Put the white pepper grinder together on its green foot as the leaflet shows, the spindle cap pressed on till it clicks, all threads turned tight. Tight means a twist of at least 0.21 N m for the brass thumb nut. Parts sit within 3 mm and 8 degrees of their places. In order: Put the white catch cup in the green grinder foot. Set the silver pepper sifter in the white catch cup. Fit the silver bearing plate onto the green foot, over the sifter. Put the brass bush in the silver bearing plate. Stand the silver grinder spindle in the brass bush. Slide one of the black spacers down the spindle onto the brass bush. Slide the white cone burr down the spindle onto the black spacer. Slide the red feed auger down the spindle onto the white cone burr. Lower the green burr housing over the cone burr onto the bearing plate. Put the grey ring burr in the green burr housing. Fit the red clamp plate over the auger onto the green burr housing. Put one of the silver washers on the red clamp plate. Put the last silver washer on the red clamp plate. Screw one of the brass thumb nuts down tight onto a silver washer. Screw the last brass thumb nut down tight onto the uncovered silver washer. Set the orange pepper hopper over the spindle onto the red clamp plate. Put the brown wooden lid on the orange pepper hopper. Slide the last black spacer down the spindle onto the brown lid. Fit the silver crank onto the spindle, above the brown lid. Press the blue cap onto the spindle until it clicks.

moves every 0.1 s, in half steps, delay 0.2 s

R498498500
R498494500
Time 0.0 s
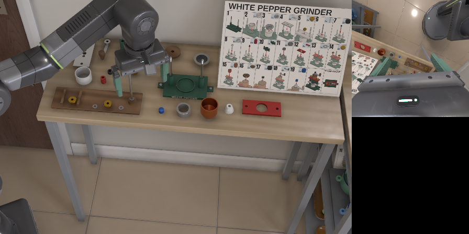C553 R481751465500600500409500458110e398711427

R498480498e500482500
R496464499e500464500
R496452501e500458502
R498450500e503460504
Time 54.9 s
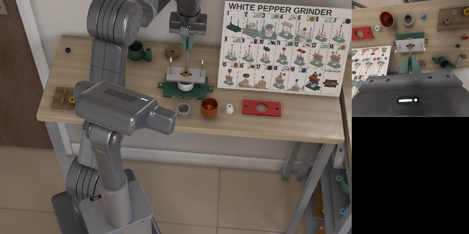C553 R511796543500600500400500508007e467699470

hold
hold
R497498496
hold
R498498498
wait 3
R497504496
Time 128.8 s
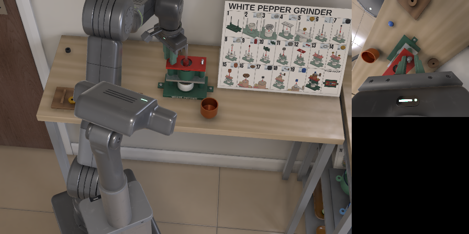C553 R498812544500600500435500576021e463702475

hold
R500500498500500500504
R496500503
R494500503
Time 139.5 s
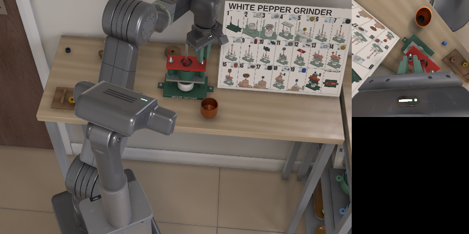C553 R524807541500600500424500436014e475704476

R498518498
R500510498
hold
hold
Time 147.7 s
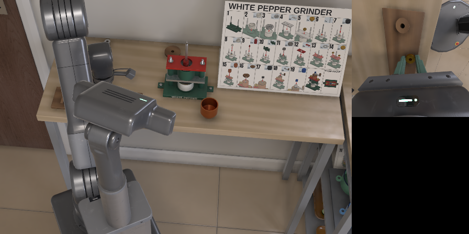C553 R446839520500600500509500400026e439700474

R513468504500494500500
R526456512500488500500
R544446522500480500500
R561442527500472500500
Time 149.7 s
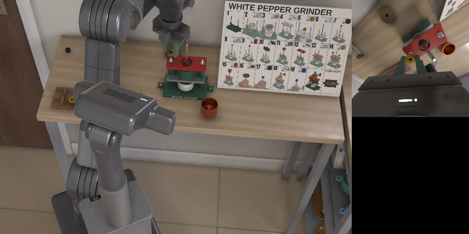C553 R499803544500600500582500443026e463699471

hold
R497498496
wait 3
R497502496498500500500
R497508496
R497516496
R497520496
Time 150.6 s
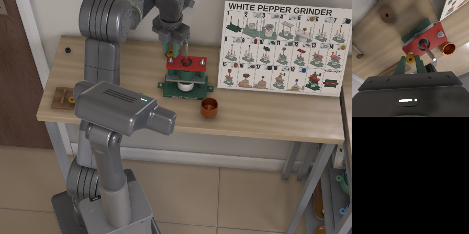C553 R498803544500600500582500443026e463699471

R498518498
R500512498
hold
hold
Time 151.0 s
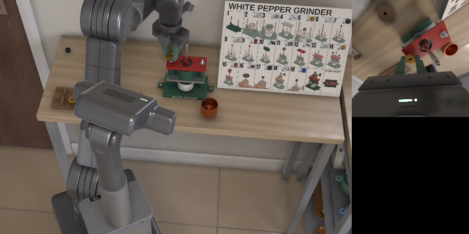C553 R498807544500600499582500443026e463700473

R498500498500544500500
R498500498500590500500
R498500498500604500500
R498500498500606500500
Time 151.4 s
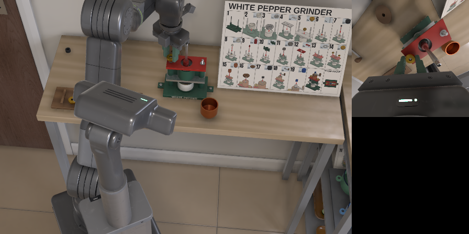C553 R498808544500600499573500432026e463700473

R498500498498606500500
R498500498498606498500
R498500498500606498500
R498500498500604500500
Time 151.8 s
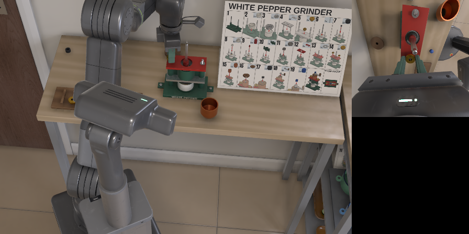C553 R498808544499600499501499400026e463700473

R498500498500604500500
R498500498500606500500
R498500498500606500500
R498500498500606498500
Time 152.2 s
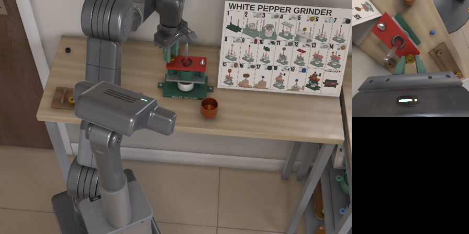C553 R498808544500600499436499423026e463700473

R498500498500606498500
R498500498500606500500
R498500498500606500500
R498500498500606500500
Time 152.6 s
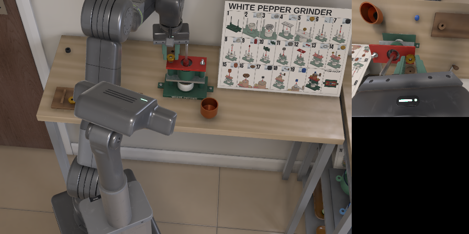C553 R498808544500600499400500504026e463700473

R500500498500606500500
R500500498500606498500
R500500498498606498500
R498498498498604500500
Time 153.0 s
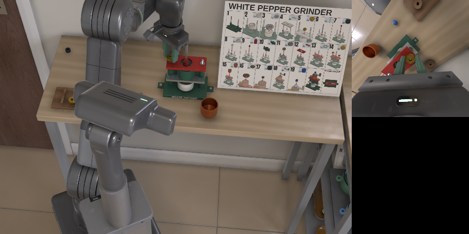C553 R498808544499600499435500576026e463700473

R498498498500604498500
R498498498500606498500
R500498498500606498500
R500498498500606500500
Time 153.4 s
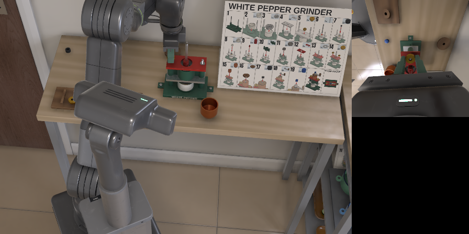C553 R498808544499600499510501599026e463701473

R500498498500606500500
R500498498500606498500
R498498498500604498500
R498498498500598498500
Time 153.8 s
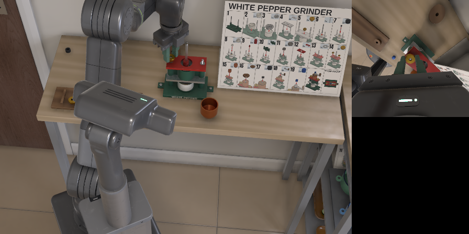C553 R498808544499600499580501561026e463701474

R498498498500560498500
R500498498500520500500
hold
hold
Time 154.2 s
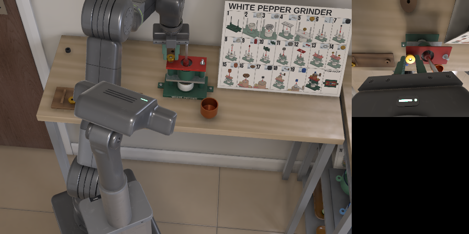C553 R498808544499600499600501499026e463701474

R498498498500500500510
hold
hold
hold
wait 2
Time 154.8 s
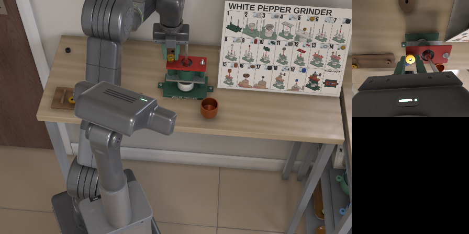C553 R498808544499600499600501497026e463701474

R499498496500476500500
R499498496500432500500
R500498498502402500500
R500500498502392502500
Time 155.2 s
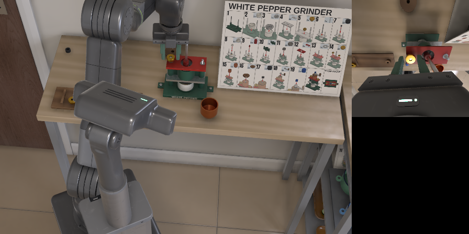C553 R498808544499600499600501505036e463701474

R499500496500392502500
R500498498500392500500
R498498498500392500500
R498498498500392502500
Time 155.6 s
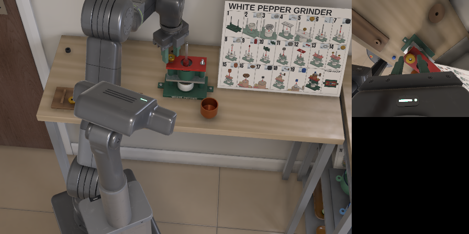C553 R498808544499600499567501575036e463701474

R500498498500392502500
R500498498500392502500
R497498496500392500500
R497498496502392500500
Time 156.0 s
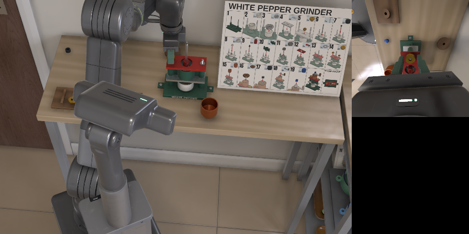C553 R498808544499600499500501600036e463701474

R500498498500392502500
R500498498500394502500
R500500498500394500500
R497498496500392500500
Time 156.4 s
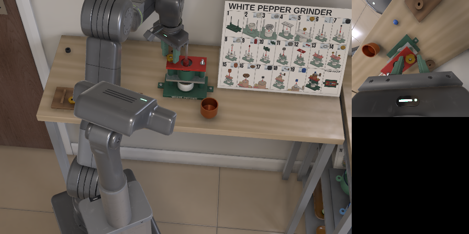C553 R498808544500600499426500567036e463701474

R498498498500392502500
R500498498502392502500
R500498498502392500500
R497498496500392500500
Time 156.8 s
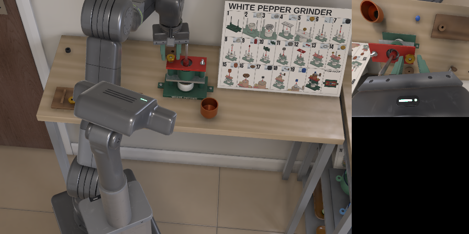C553 R498808544499600499402499480036e463701474

R498498498500392500500
R500498498500392502500
R500498498500392502500
R500500498502392500500
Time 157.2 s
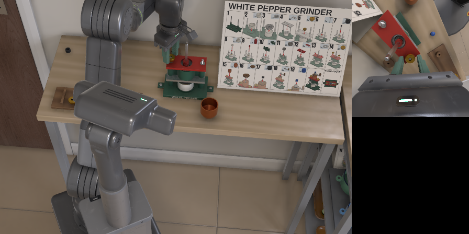C553 R498808544500600499440499420036e463701474

R497498496502392500500
R497498496500392502500
R500498498500392502500
R500498498500394500500
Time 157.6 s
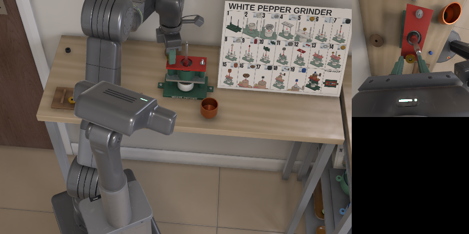C553 R498808544500600499529499404036e463700473

R500500498502418500500
R497502496502460500500
R499502496
R498500498502500500500
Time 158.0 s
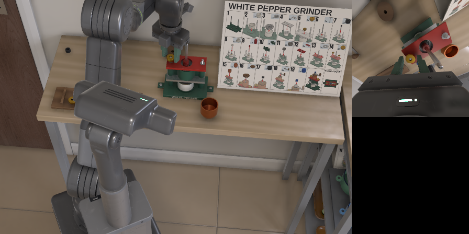C553 R498808544500600499584499446036e463701474

hold
hold
R500498498500500500464
hold
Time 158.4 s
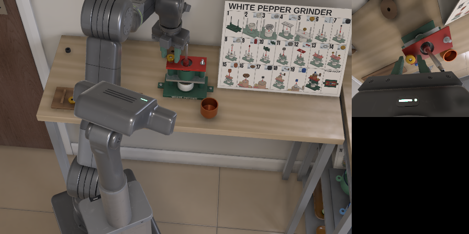C553 R498809544500600500589500454036e463700473

hold
hold
hold
hold
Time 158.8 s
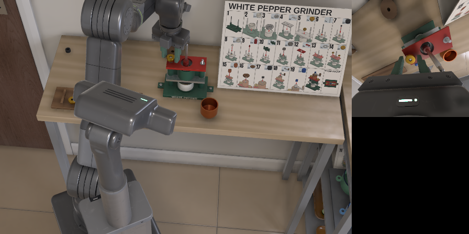C553 R498809544500600500589500454029e463701473

R497500496500526500500
R497500496500570500500
R497498496500598500500
R497498496500608500500
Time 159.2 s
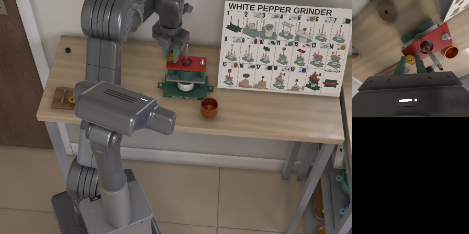C553 R498809544500600500581500441027e463700473

R498498498500608500500
R498498498500608500500
R498498498500608500500
R498498498500608500500
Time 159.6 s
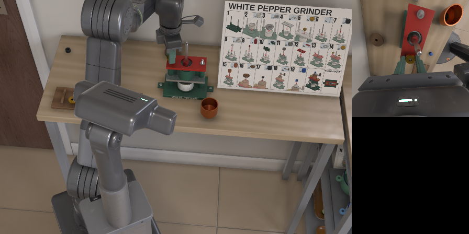C553 R498809544500600500522500402026e463700473

R498498498500608500500
R498498498500608500500
R498498498500608500500
R498498498500608500500
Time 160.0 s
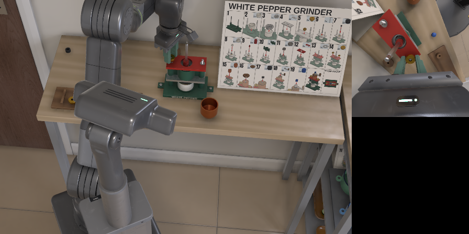C553 R498809544500600500434500424026e463700473

R498498498502608502500
R498498498502608500500
R498498498500608500500
R498498498500608500500
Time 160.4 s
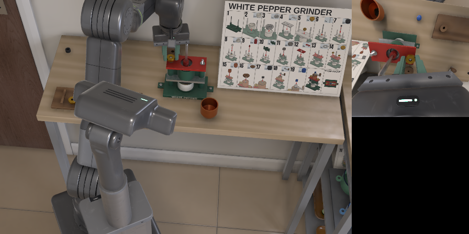C553 R498809544500600500400500498026e463700473

R498498498500610500500
R498498498500608502500
R498498498502608500500
R498498498502608500500
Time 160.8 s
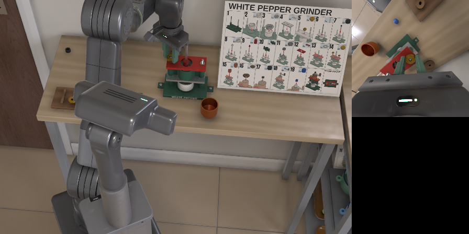C553 R498809544500600500432500573026e463701474

R498498498500608500500
R498498498500608502500
R498498498502608502500
R498498498502608500500
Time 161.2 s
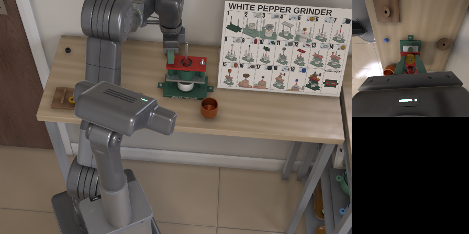C553 R498809544500600500497500600026e463701474

R498498498500608500500
R498498498500608500500
R498498498502608500500
R498498498502608500500
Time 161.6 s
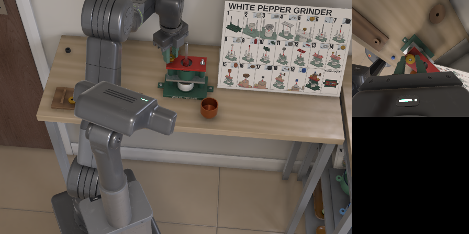C553 R498809544500600500572500569026e463701474

R498496498500584500500
R497496496500540500500
hold
hold
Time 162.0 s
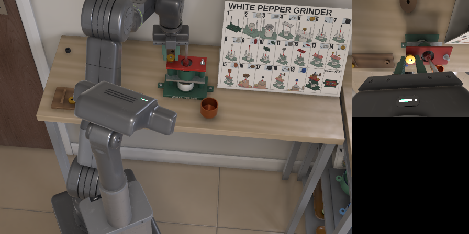C553 R498809544500600500600500498026e463701474

R497496496500500500510
hold
hold
hold
R500500498500490500500
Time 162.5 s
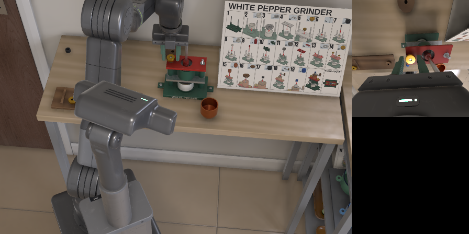C553 R498809544500600500600500496036e463700473

R500500498500452500500
R500498498500412500500
R500498498500396500500
R500498498500392500500
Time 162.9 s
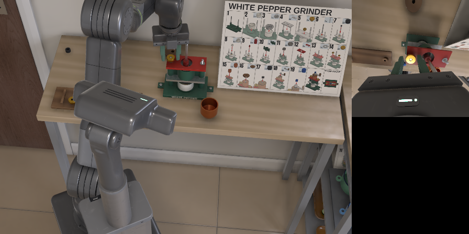C553 R498809544500600500599500512036e463700473

R500498498500392500500
R500498498500392500500
R498500498500392500500
R498500498500392500500
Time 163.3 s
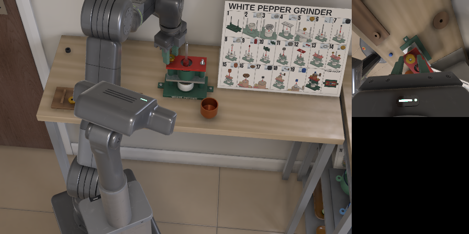C553 R498809544500600500550500586036e463700473

R499498496500392500500
R499498496500392500500
R500498498500392500500
R498498498500392500500
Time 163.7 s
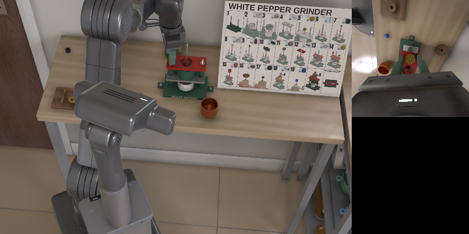C553 R498809544500600500470500595036e463700473

R498498498500392500500
R497498496500392500500
R499498496500392500500
R500498498500392500500
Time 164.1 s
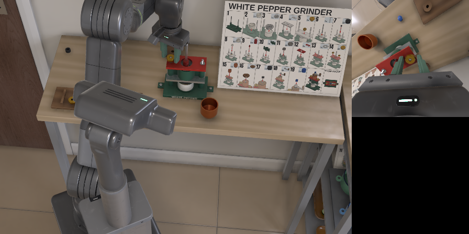C553 R498809544500600500409500541036e463700473

R500498498500392500500
R498498498500392500500
R498498498500392500500
R500498498500392500500
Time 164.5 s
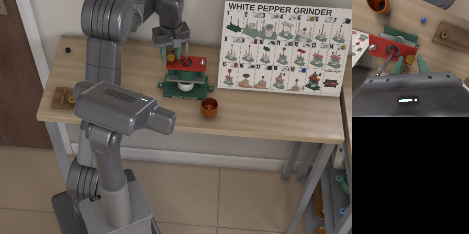C553 R498809544500600500408500460036e463700473

R500498498502392500500
R500498498502392500500
R497498496500392498500
R497500496500392498500
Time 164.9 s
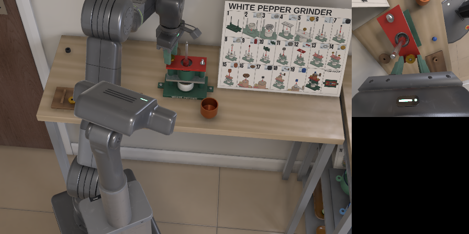C553 R498809544500600500468500405036e463700473

R500500498500392500500
R500498498500392500500
R500498498500392500500
R498498498500400500500
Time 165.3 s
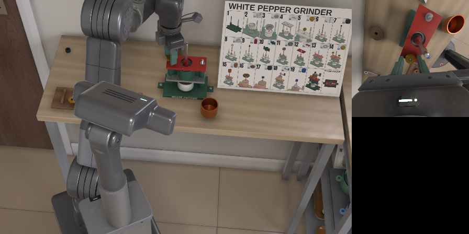C553 R498809544500600500549500413036e463701473

R498498498500438500500
R500498498500478500500
hold
R499498496502502500464
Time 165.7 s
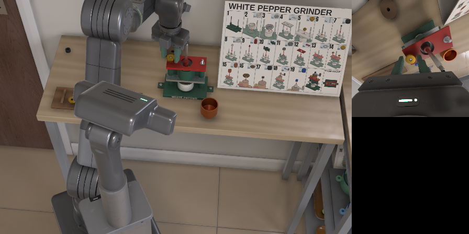C553 R498809544500600500589500455036e463701474

hold
R497498496500500500500
hold
hold
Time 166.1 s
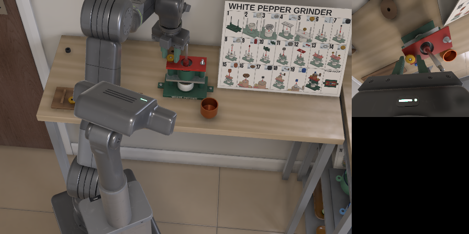C553 R498809543500600500589500455027e463700473

hold
R498500498500508500500
R498500498500546500500
R498500498500588500500
R500500498500604500500
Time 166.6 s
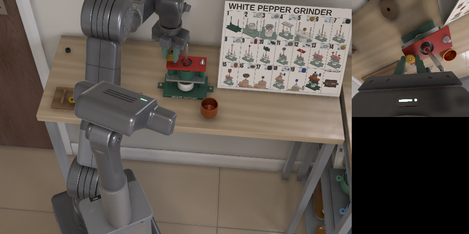C553 R498809543500600500588500453027e463700473

R500500498500608500500
R500498498500608500500
R500498498500608500500
R500498498500608500500
